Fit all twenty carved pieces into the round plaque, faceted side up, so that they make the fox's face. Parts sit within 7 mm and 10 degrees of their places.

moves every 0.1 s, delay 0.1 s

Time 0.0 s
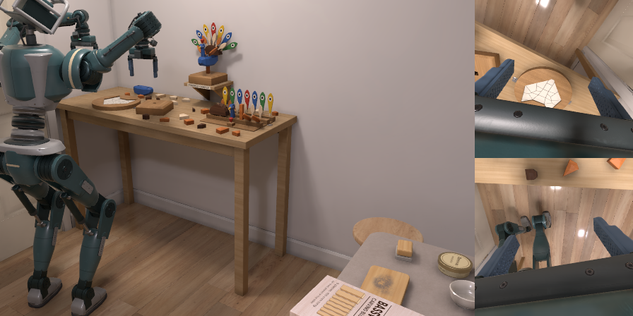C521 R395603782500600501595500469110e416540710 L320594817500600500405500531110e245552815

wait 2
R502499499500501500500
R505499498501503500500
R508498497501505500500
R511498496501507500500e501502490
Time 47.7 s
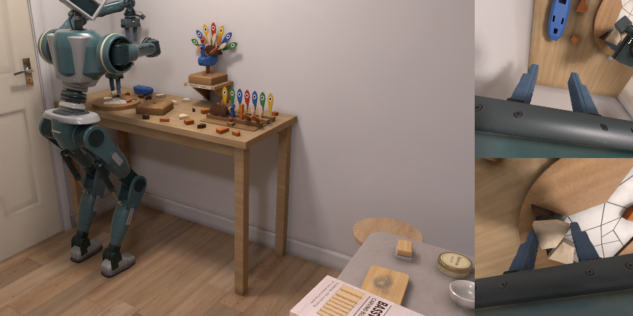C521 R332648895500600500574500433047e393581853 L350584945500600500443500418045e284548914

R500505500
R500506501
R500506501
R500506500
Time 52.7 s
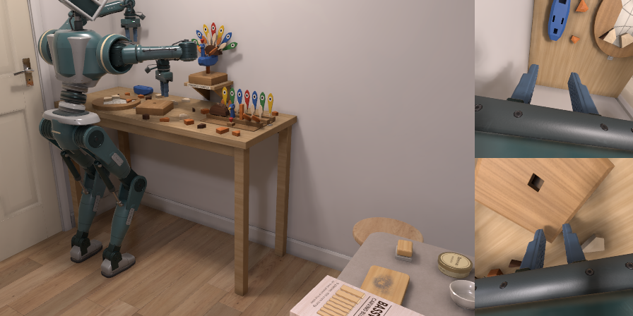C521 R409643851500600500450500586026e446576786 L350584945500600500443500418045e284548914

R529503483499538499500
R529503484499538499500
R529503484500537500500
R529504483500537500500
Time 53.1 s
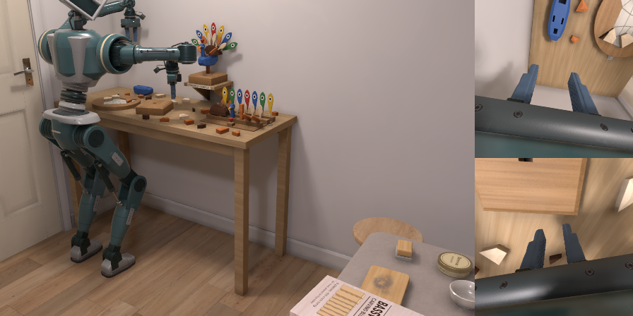C521 R422644844500600500503500600026e446577774 L350584945500600500443500418045e284548914

R529505483500537500500
R529506484499537500500e497500479
R529507484499537500500e496500481
R526509485500534499500e496501483
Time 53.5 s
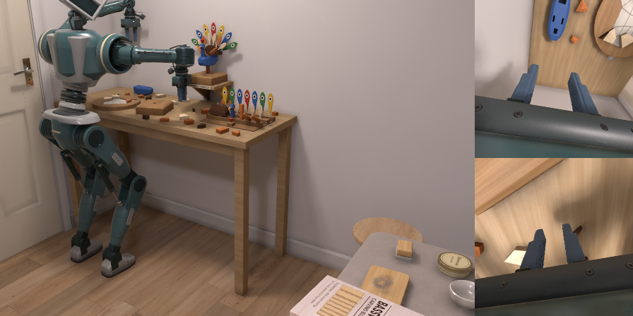C521 R434646836499600500554500584026e445578763 L350584945500600500443500418045e284548914

R522511487500529499500e497502487
R517511490500522500500
R511511494500513500500
R505509499504506503500
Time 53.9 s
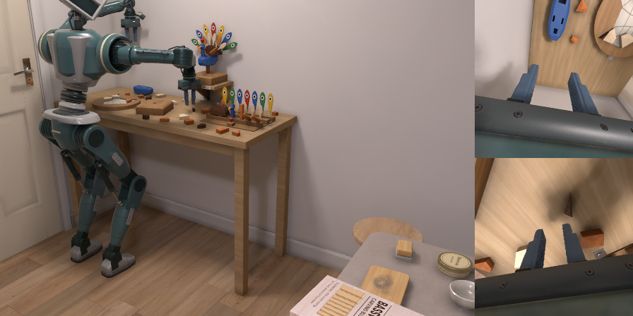C521 R444650831500600500585500553026e443579757 L350584945500600500443500418045e284548914

R503504506513502508500
R504500509520500511500
R504499509522500512500
R504498509522500512500
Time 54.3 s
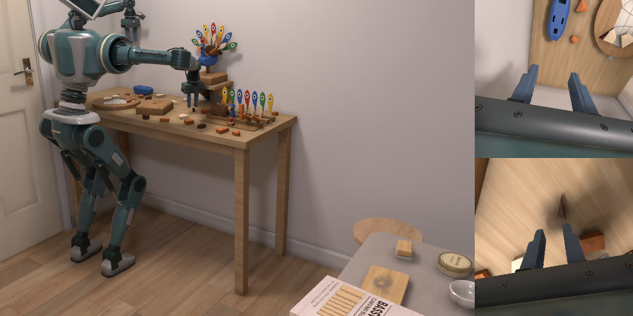C521 R446653832490598516587501549026e441580751 L350584945500600500443500418045e284548914

R504497510523500513500
R504497507518500510500
R503498503
R501499501502500501500
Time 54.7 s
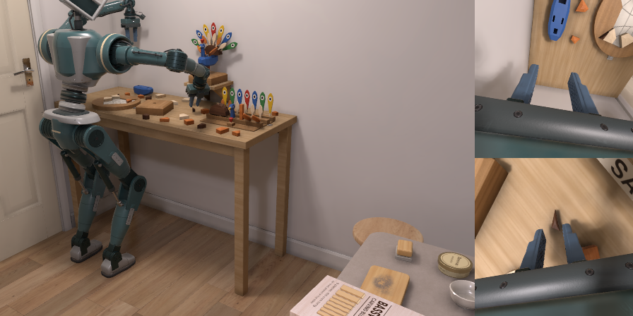C521 R447652836475586544587500549026e438580744 L350584945500600500443500418045e284548914

hold
hold
hold
R498506502
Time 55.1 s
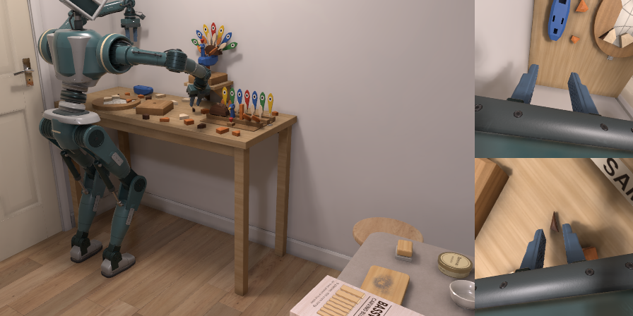C521 R448651836474585546587500549026e437580744 L350584945500600500443500418045e284548914

R496512503
R496516505
R496515506
R497511505
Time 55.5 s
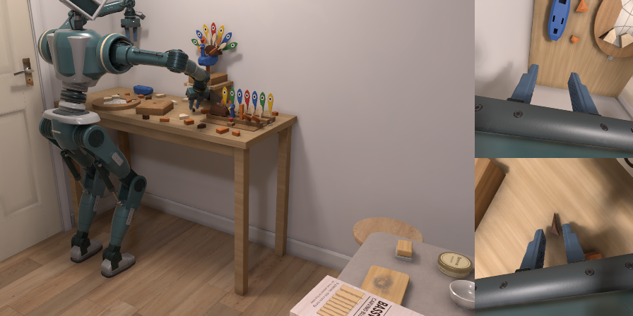C521 R446656838474585546587500549026e438581746 L350584945500600500443500418045e284548914

R498507503
hold
R500501501500500500482
R500500500
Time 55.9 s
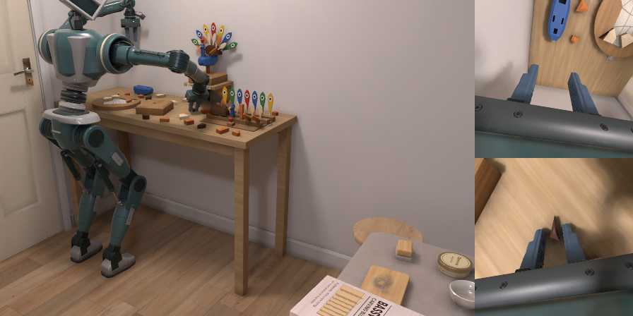C521 R446659839474585546587500549026e439582748 L350584945500600500443500418045e284548914

hold
hold
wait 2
R499500499
R496499493
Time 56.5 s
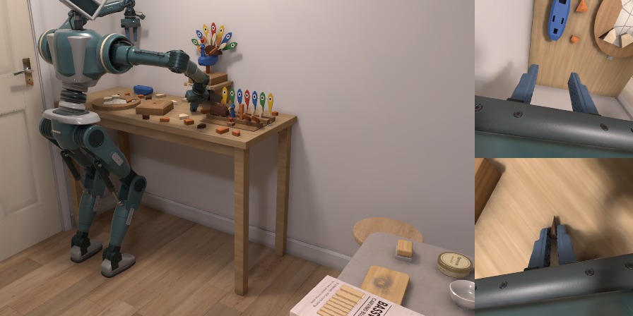C521 R446659839474585546587500549011e439582748 L350584945500600500443500418045e284548914

R491498486
R489498483
R489499484
R494501490
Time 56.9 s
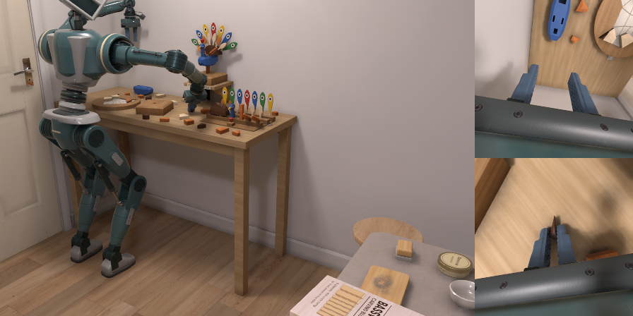C521 R442658834474585546587500549011e437581743 L350584945500600500443500418045e284548914

R498502496500499500500
hold
R500501500500500500515
hold
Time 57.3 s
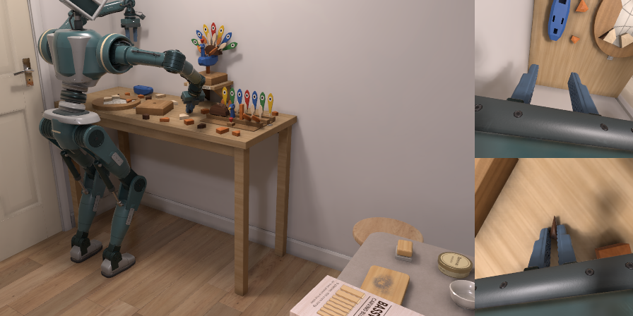C521 R441659831474585546587500550011e436580741 L350584945500600500443500418045e284548914

hold
hold
R500499500
R500493500
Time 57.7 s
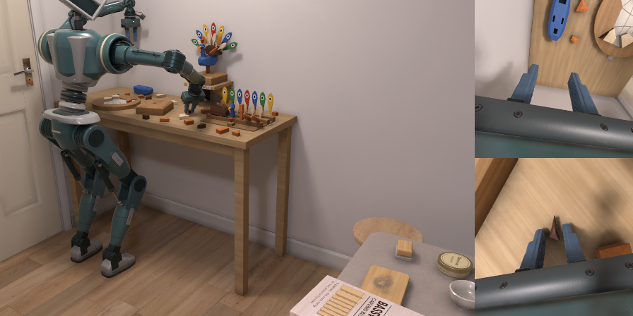C521 R441659831474585546587500549026e436580741 L350584945500600500443500418045e284548914

R500487500
R500484500
R500486500499500499506
R499492501491500495500
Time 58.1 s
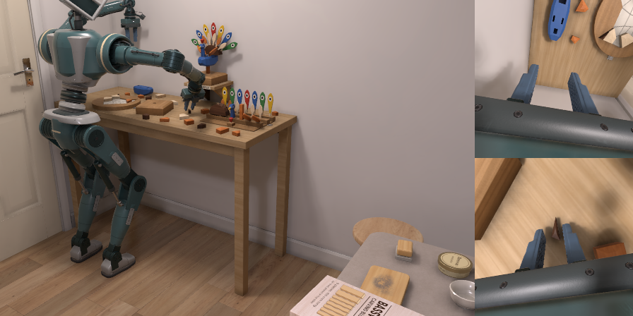C521 R441655831474585546587500549026e435580739 L350584945500600500443500418045e284548914

R499498501483499491500
R500500502478499488500
R500501501478500487500
R500500500478500487500e516499535
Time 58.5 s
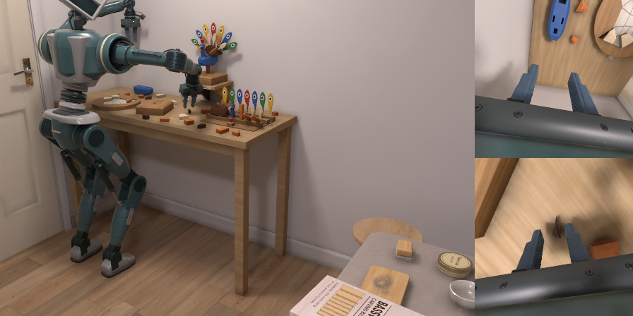C521 R441653832484595527587501550032e438580745 L350584945500600500443500418045e284548914

R501499500480500488500
R501498500487500492500
hold
hold
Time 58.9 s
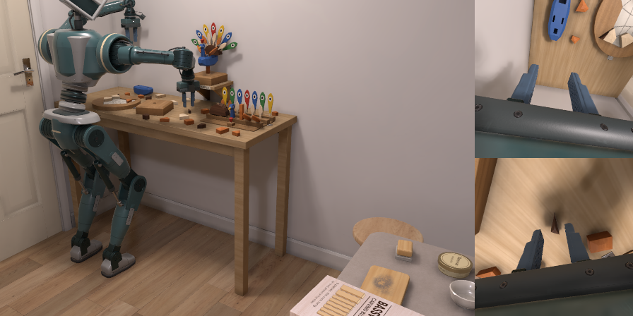C521 R441652832500600501587500549032e443580758 L350584946500600500443500418045e284548914

R500501500500500500500
hold
hold
R500505500
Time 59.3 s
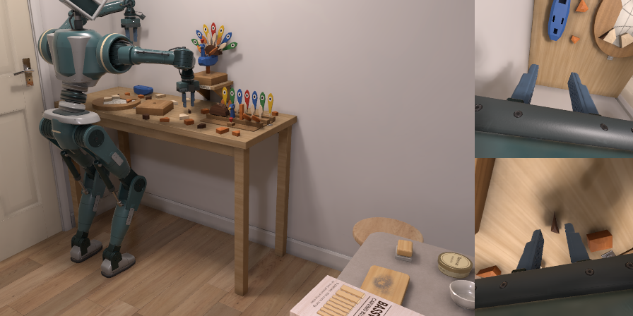C521 R441652832500600500587500549032e443580758 L350584945500600500443500418045e284548914

R499510500
R499514501
R500514501
R500510500
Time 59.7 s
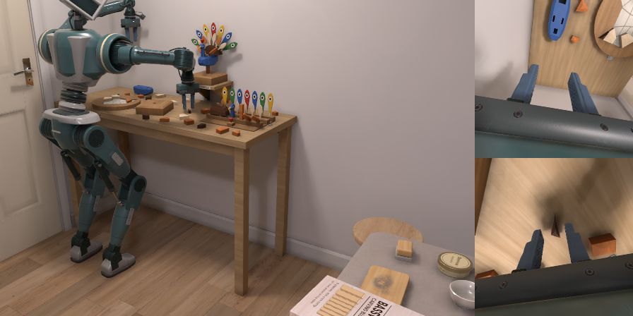C521 R441656832500600500587500549032e444581759 L350584945500600500443500418045e284548914

R500506500500499500477
hold
R500501500500500500500
hold
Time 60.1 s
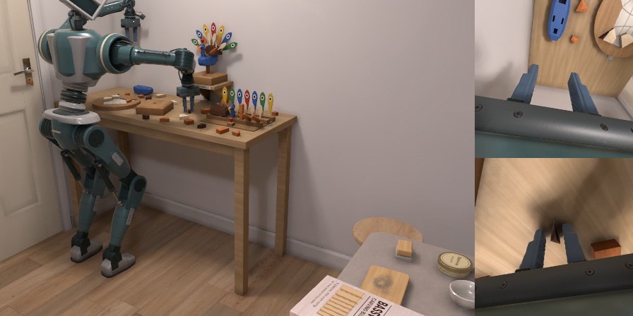C521 R441659832500600500587500550022e444582760 L350584945500600500443500418045e284548914

hold
hold
R500498500
R500491500
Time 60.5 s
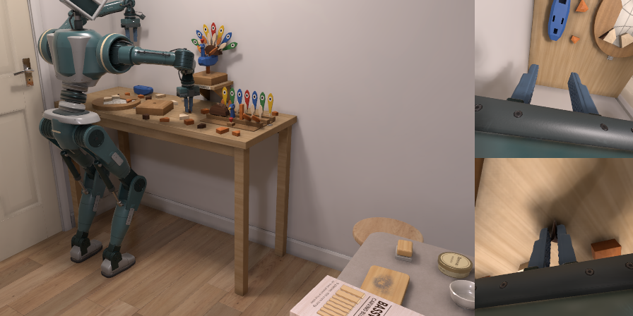C521 R441659832500600500587500550012e444582760 L350584945500600500443500418045e284548914

R497482502500498500500
R487473508500492500500
R475469516500485500500
R462472525500477500500e507491528
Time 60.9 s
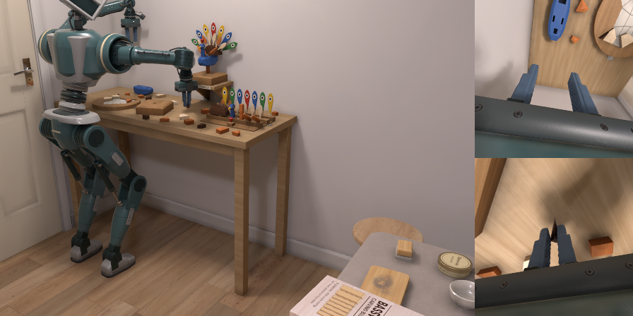C521 R437650834500600500583500556012e444580760 L350584945500600500443500418045e284548914

R454479530500471500500e506492540
R450485532500469500500e504493550
R448490533500468500500e502495554
R447494533500468500500e498496557
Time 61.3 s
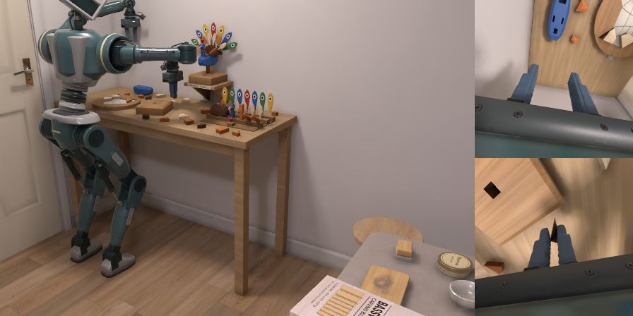C521 R418642847500600500553500585012e446577775 L350584945500600500443500418045e284548914

R447497534500468501500e492498561
R447499534500468501500e488499560
R447499534500469501500
R447501534500475500500
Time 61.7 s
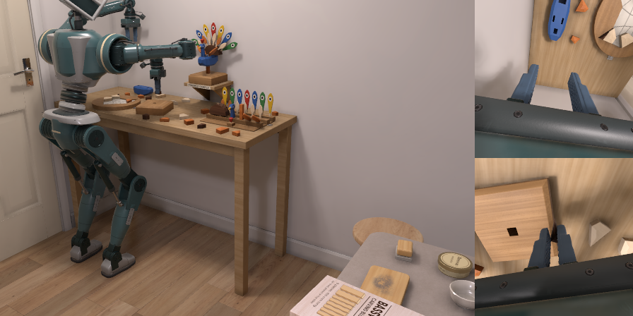C521 R395641861500600500508500600012e443576801 L350584945500600500443500418045e284548914

R447503534501483500500
R448506534501491500500
R450509532
R457514527e466507539
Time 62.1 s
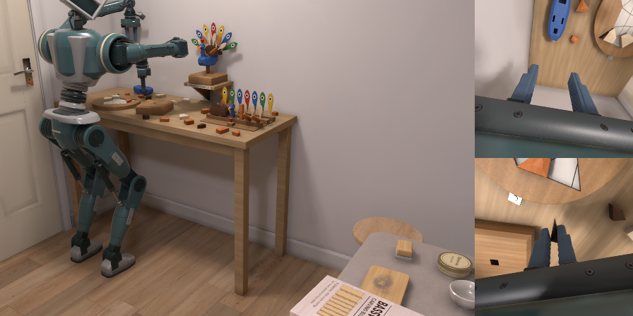C521 R373642876501600500486501599012e432578825 L350584945500600500443500418045e284548914

R468518521
R482518512
R492515505
R498508501
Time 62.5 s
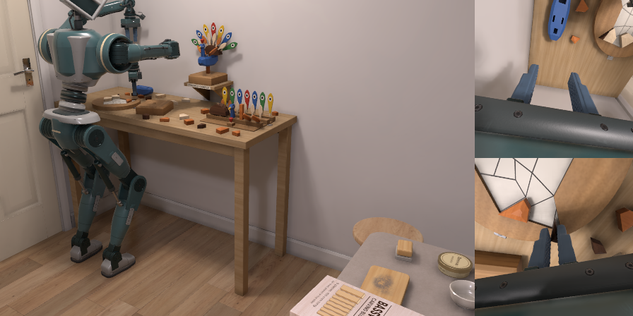C521 R361649883501600500486500599012e420581838 L350584945500600500443500418045e284548914

hold
hold
R500501500
R500504501
R500506500500501500500
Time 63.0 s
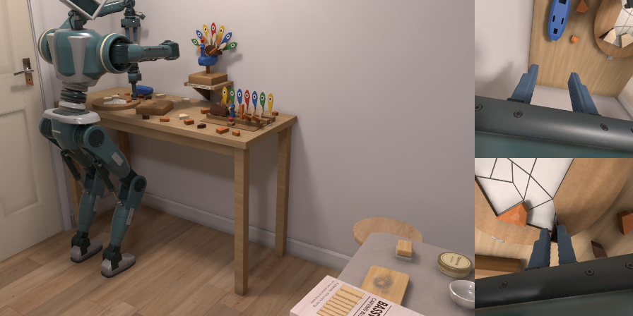C521 R361651884500600500486500599012e419583839 L350584945500600500443500418045e284548914

R500506500
R500506500
R500506500
R500506500
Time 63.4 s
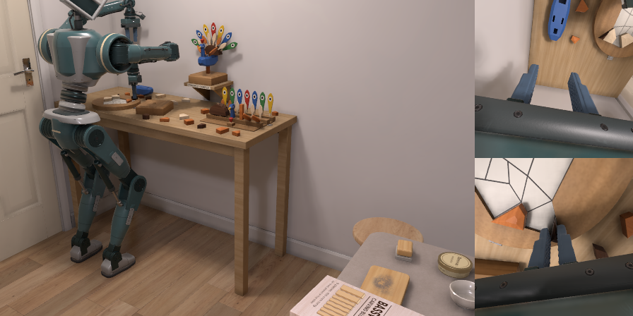C521 R361653884500600500487500599012e419584839 L350584945500600500443500418045e284548914

R501504501
R502502501
hold
hold
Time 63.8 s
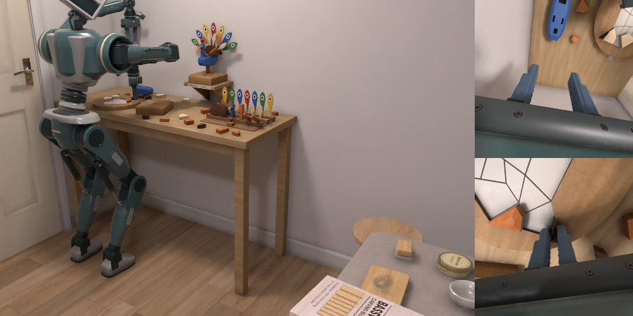C521 R361655884500600500487500599012e419585839 L350584945500600500443500418045e284548914

hold
R500500500500500500508
hold
hold
hold
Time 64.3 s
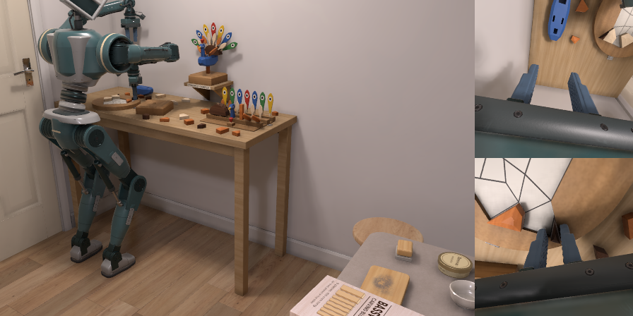C521 R361655884500600500487500599020e419585839 L350584945500600500443500418045e284548914

R500498500
R500496500
R500493501
R500491500
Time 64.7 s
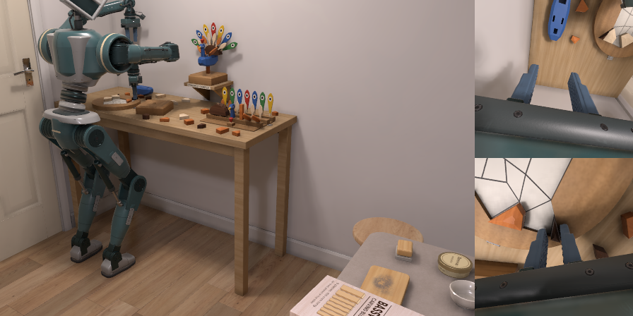C521 R361654884500600500487500599020e419585838 L350584945500600500443500418045e284548914

R500484500
R500474500
R500472501
R500480500
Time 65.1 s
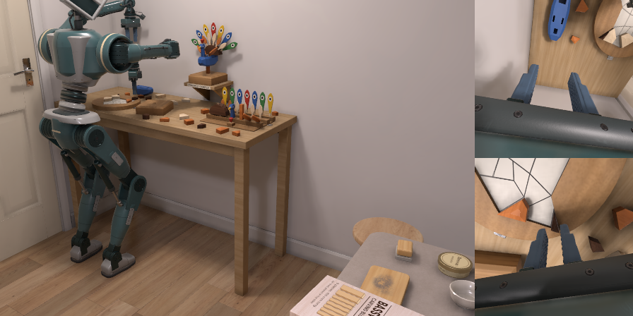C521 R361645884500600500487500599020e420581838 L350584945500600500443500418045e284548914

R500489500
hold
R500499500
hold
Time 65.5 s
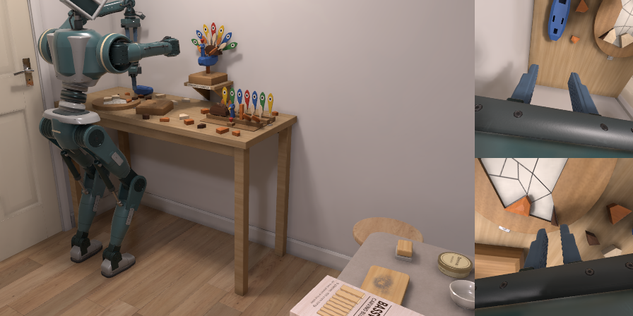C521 R361641884500600500487500599020e420578838 L350584945500600500443500418045e284548914

hold
R500498500 L500498500
R500493500e500491500 L500492500e500492499
R500485500e500483500 L500484500e500484499
R500478500e500478500 L500477500e501478499
R500474500e500477500 L500474500e501477499
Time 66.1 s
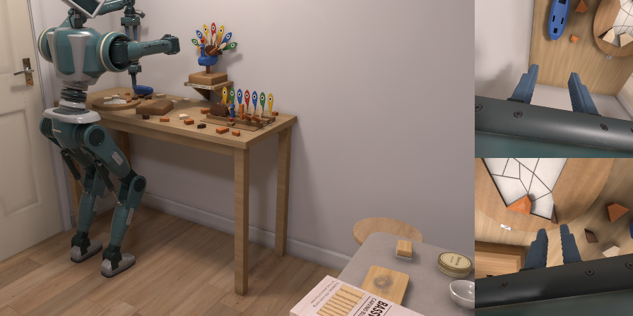C521 R361638884500600500487500599020e420575838 L350580945500600500443500418045e284544914

R500475500e500477500 L500475500e501477500
R500477500e500477500 L500477500e500478500
R500479500e500479500 L500480500e500479500
R500480500e500480500 L500480500e500479500
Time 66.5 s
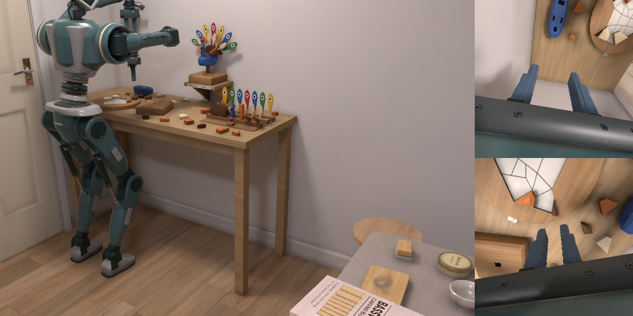C521 R361627884500600500487500599020e420565838 L350570945500600500443500418045e284535914

R500479500e500479500 L500479500e500479500
R500479500e500479500 L500479500e500479500
R500482500e500480500 L500482500e499480501
R500488500e500484500 L500488500e498484502
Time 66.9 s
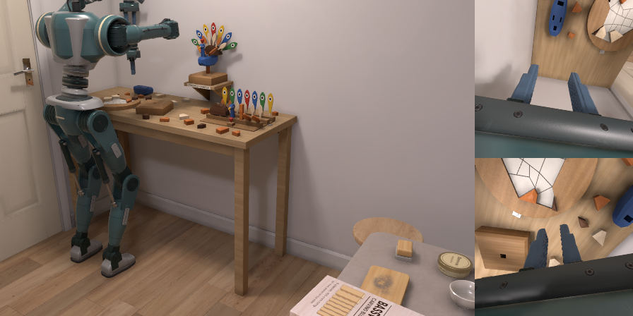C521 R361618884500600500487500599020e420556838 L350561945500600500443500418045e284526914

hold
hold
hold
hold
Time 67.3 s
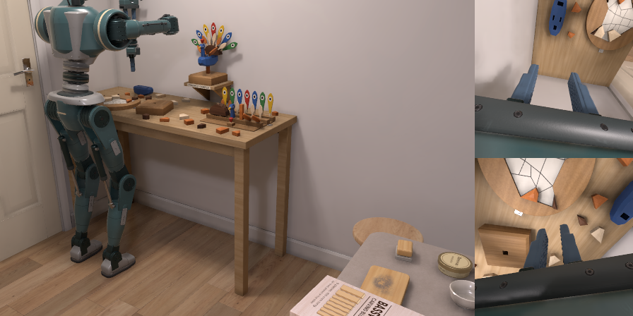C521 R361616884500600500487500599020e420552838 L350558945500600500443500418045e284522914

hold
hold
B500498500
B500495500
B500490500
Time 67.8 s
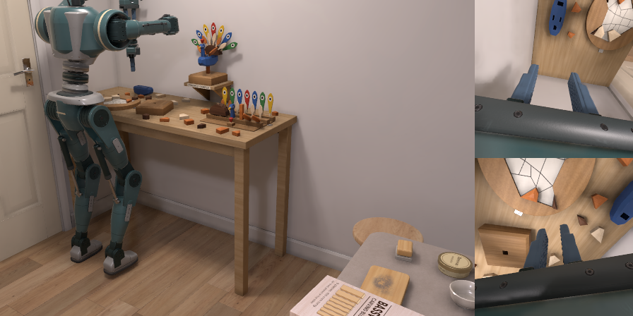C521 R361615884500600500487500599020e420552838 L350558945500600500443500418045e284522914

B500486500
B500483500
B500480500
B500477500
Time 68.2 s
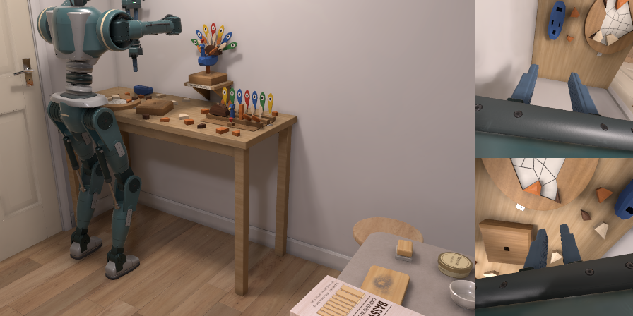C521 R366615881500600500487500599020e425552835 L355558942500600500443500418045e288522911

B500474500
B500471500
B501469501
B501467501
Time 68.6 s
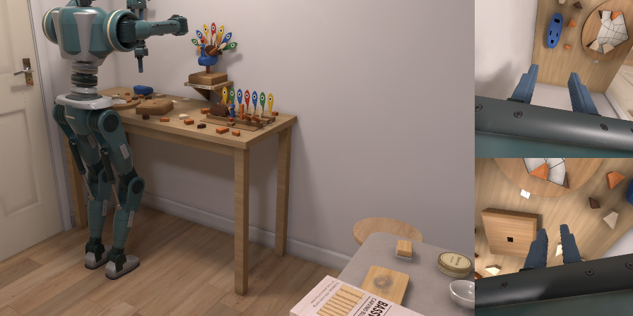C521 R375615875500600500487500599020e434552829 L363558936500600500443500418045e297522905

B500465500
B500463500
B500461500
B500460500
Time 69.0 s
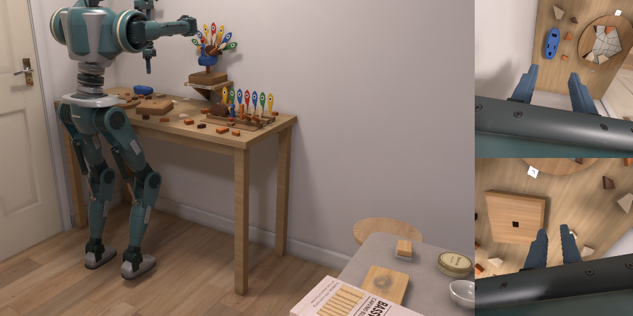C521 R387615867500600500487500599020e446552821 L376558929500600500444500417045e309522897

B500460500
B500460501
B500460501
B501461500
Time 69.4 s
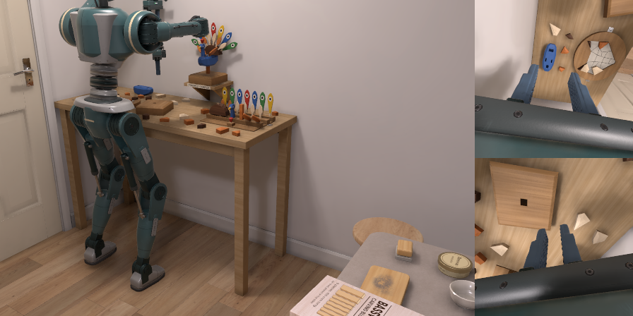C521 R401615858500600500487500599020e460552812 L390558919500600500444500417045e324522888

B501462500
B500462500
B500464500
B500466500
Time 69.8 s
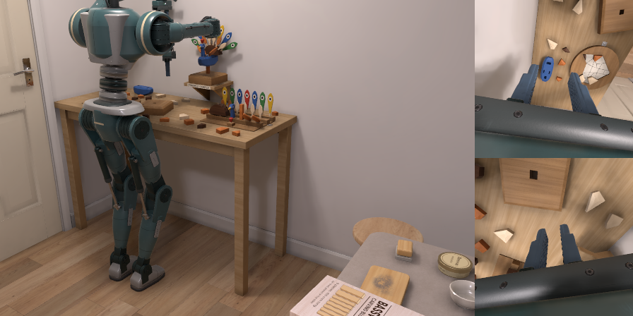C521 R415615849500600500487500599020e474552803 L404558910500600500444500417045e337522879

B500468500
B500470500
B500473500
B500476501
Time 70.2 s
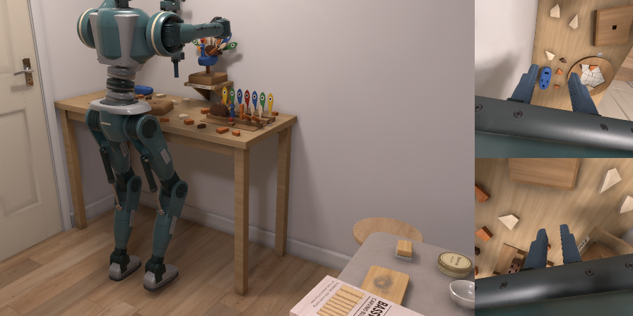C521 R426615841500600500487500599020e485552795 L415558903500600500444500417045e349522871

B500479501
B500482500
B500486500
B500489500
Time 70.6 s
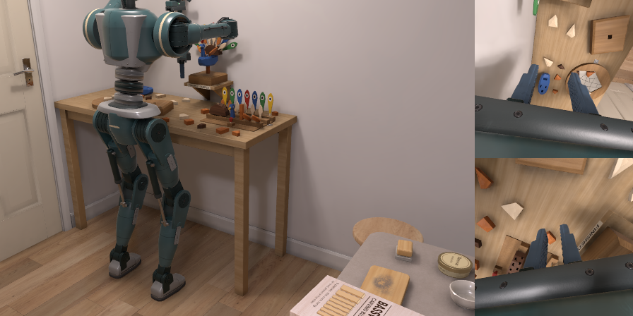C521 R434615836500600500487500599020e493552791 L423558898500600500444500417045e356522866

B501493500
B501496500
hold
hold
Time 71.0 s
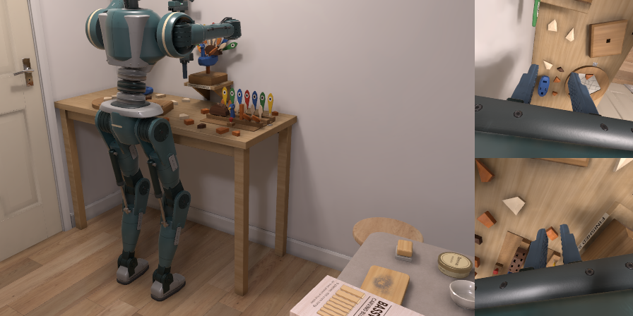C521 R437615834500600500487500599020e496552789 L426558896500600500444500417045e359522864

hold
hold
hold
R505495498500500500533 L494501502500495500500
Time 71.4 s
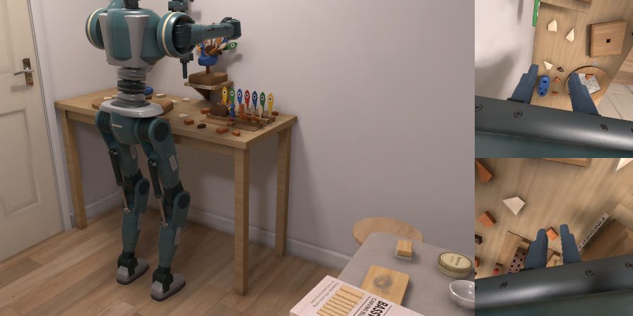C521 R437615835500600500487500599020e496552789 L425558896500600500444500417045e359522864

R512491495 L485502505500489500500
R526490490 L470506511500480500500
R540493485 L458510515500471500500
R551497482 L450515518500465500500
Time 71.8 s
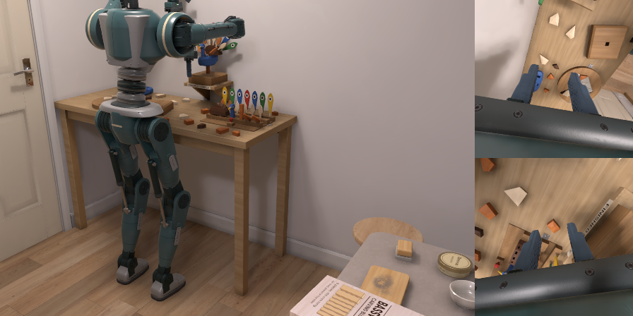C521 R445612832500600500487500599044e500550785 L417560899500600500463500407045e354523865

R555499482500501500500 L448518519500464501500
R556501483500505500500 L448522519500464501500
R556502485499510500500 L448525519500463501500
R556504486499520500500 L448528518500464500500e462512494
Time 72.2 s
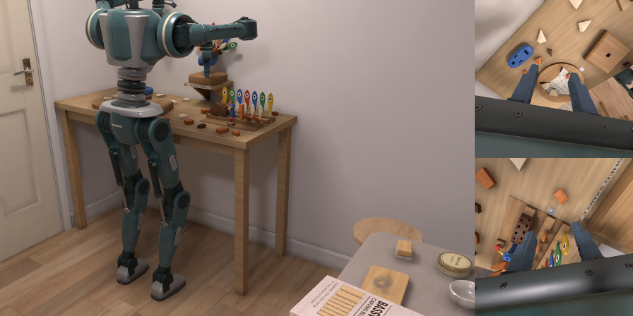C521 R468612824500600501492499600053e513550767 L395568907500600500515500401045e336527866

R556505488500529500500 L451530518500466500500
R556506490500534499500 L452533517500467500500
R556507491499535499500 L454537516500470501500
R556509493499535499500e506501476 L456540516500476501500
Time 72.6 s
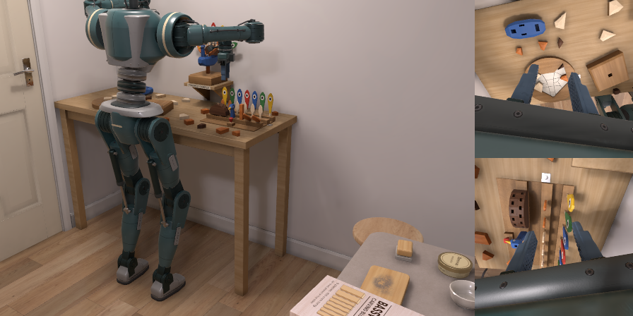C521 R492614819500600500533500594053e520551751 L374581915501600500560500420045e321533863

R556511494500535500500e505502481 L459542516500484500500
R556513496501535499500e504502486 L461545515500492500500
R557516497500535499500 L464548513
R555519500500534499500 L469550511
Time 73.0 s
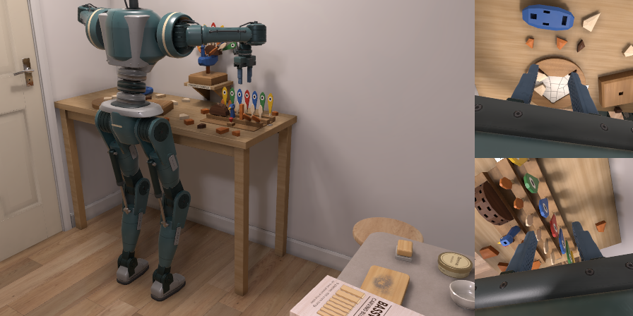C521 R515619816500600500575500566053e522552743 L357600922500600499575499434045e313541861

R554523500500533500500 L472553510500500500500
R551527502500531500500 L476555509
R549532503500530499500 L479557508
R543538504500526499500 L484559506e510518506
